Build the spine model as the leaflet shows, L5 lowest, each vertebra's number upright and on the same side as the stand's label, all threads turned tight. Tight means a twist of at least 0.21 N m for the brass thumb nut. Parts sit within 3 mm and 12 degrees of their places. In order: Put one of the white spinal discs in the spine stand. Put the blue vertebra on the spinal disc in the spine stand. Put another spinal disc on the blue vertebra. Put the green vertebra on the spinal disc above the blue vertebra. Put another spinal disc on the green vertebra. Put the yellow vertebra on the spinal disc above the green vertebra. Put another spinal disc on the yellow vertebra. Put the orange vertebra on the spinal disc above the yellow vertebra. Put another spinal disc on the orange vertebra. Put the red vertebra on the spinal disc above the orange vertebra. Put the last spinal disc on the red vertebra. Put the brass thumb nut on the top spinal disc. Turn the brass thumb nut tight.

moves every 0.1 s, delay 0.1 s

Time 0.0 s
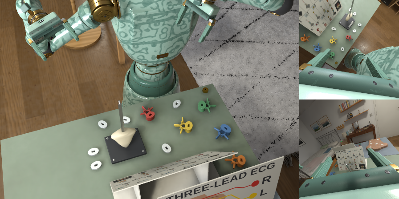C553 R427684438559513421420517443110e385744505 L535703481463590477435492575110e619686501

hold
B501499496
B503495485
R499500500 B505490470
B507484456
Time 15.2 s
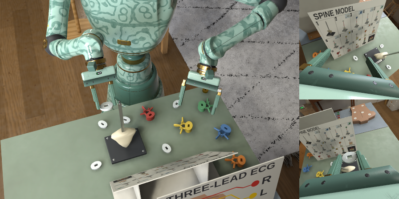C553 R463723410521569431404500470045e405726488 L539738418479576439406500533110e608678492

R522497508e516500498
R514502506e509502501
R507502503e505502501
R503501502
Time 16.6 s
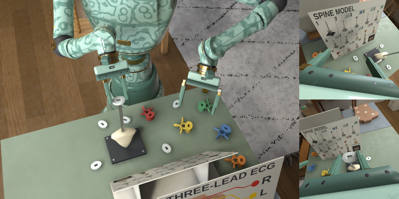C553 R472722415521569431404500471045e412726488 L539738418479576439406500533110e608678492

R499505509
R499506507
R500505504
R501505501
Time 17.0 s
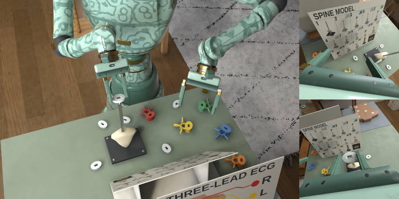C553 R471724418521569431404500471045e411728490 L539738418479576439406500533110e608678492

R501506500
R501507500500499500500
R500509501
R499510501
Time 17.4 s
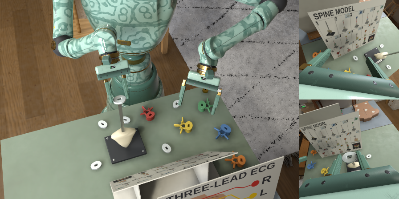C553 R472727418522569431405500470045e410729491 L539738418479576439406500533110e608678492

R499510501
R500511500
R500513500
R500517500
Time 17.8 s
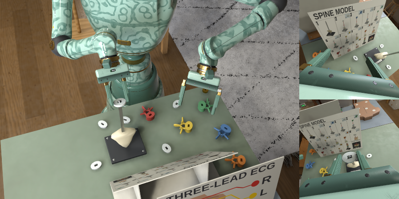C553 R472731418522569431405500470045e409730492 L539738418479576439406500533110e608678492

R500527501
R500537501e492510514
R500543500
R500543500
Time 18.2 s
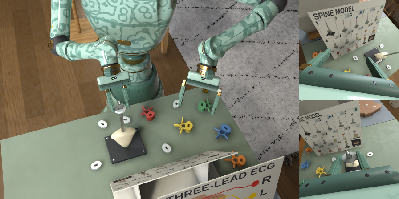C553 R472744418522569431405500470045e406733497 L539738418479576439406500533110e608678492

R500543500
R499542501
R500538501
R500532501
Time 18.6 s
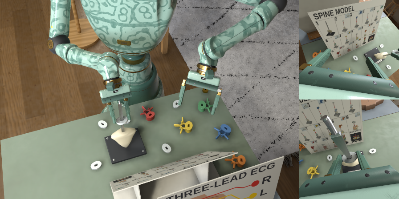C553 R472761418522569431405500470045e404735500 L539738418479576439406500533110e608678492

R499528500
R499525500
R500520500
R500514501
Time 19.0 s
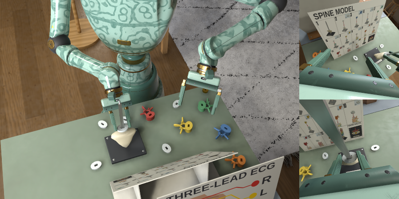C553 R472774418522569431405500470045e404736502 L539738418479576439406500533110e608678492

R500508501
R499505500
hold
R499503500
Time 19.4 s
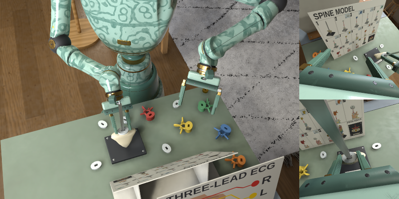C553 R472777418522569431405500470045e404737502 L539738418479576439406500533110e608678492

hold
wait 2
L498500501501500501500
L495500501502500503500
L492500502503500505500
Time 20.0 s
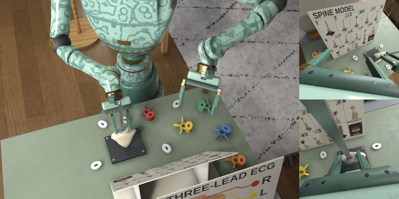C553 R472777418522568431405500470045e404737502 L539738418478577440406499533110e608678492

L489500503504499507500
L486500504505499509500
L482499504506499511500
L479498505507498514500
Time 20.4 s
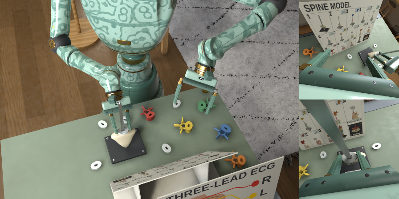C553 R472777418522568431405500470045e404737502 L533738420468577445406484531110e607678491

L476496506508498516500
L474494506509498518500
L471491506511497520500e499506497
L470487506512496523500e497509497
